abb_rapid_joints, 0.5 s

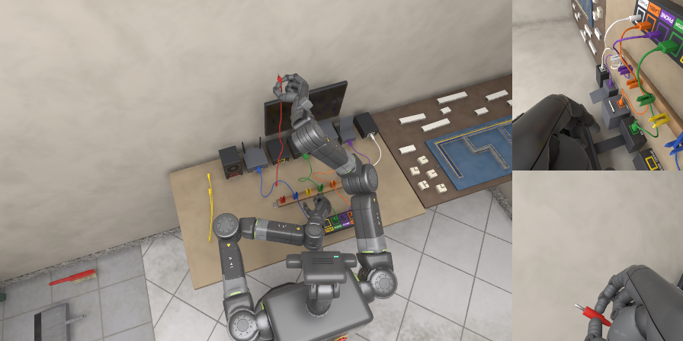R joints 116 12 -47 72 21 -88 126, 620 -90 694, 86 50 -9, 50 -86 1, 1, tips 19 34 106, 19 55 108, 7 45 64, -10 42 57, -22 41 52. L joints 91 -3 -88 116 24 -88 15, 401 -167 204, 83 13 -54, -15 99 1, 31, tips 15 -15 124, 16 -78 126, 6 -44 74, -10 -40 66, -21 -39 60. Torso joints 250. Base. Camera -59 171 1461, 47 -12 -88, -31 -95 -4
T_ROB_R: MoveAbsJ [116.4,11.6,-46.6,72.0,20.7,-87.6,125.9], vmax, fine, tool0;
T_ROB_R: g_MoveTo 0.7;
T_ROB_R: Set_thumb [18.8,34.4,106.2];
T_ROB_R: Set_index [19.2,55.3,107.5];
T_ROB_R: Set_middle [6.6,45.0,64.4];
T_ROB_R: Set_ring [-9.9,42.4,57.0];
T_ROB_R: Set_little [-21.6,41.1,51.9];
T_ROB_L: MoveAbsJ [90.7,-2.8,-88.0,116.3,23.7,-87.7,15.4], vmax, fine, tool0;
T_ROB_L: g_MoveTo 30.7;
T_ROB_L: Set_thumb [14.6,-15.3,124.1];
T_ROB_L: Set_index [15.5,-78.5,125.5];
T_ROB_L: Set_middle [6.4,-43.5,74.5];
T_ROB_L: Set_ring [-10.1,-40.2,66.3];
T_ROB_L: Set_little [-21.2,-39.0,59.6];
Set_torso [249.7];
Set_base [0.0,0.0,0.0];

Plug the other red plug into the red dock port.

T_ROB_R: MoveAbsJ [124.4,8.0,-46.5,61.5,23.2,-86.2,122.6], vmax, fine, tool0;
T_ROB_R: g_MoveTo 0.0;
T_ROB_R: Set_thumb [19.7,37.6,104.5];
T_ROB_R: Set_index [19.7,52.0,105.6];
T_ROB_R: Set_middle [6.7,45.0,64.1];
T_ROB_R: Set_ring [-10.0,42.4,56.8];
T_ROB_R: Set_little [-21.3,41.1,52.0];
T_ROB_L: MoveAbsJ [96.2,-3.7,-87.5,110.1,27.8,-91.4,19.4], vmax, fine, tool0;
T_ROB_L: g_MoveTo 29.2;
T_ROB_L: Set_thumb [14.6,-16.3,124.1];
T_ROB_L: Set_index [14.4,-77.3,125.6];
T_ROB_L: Set_middle [6.4,-43.6,74.6];
T_ROB_L: Set_ring [-10.3,-39.6,65.7];
T_ROB_L: Set_little [-20.9,-38.8,59.6];
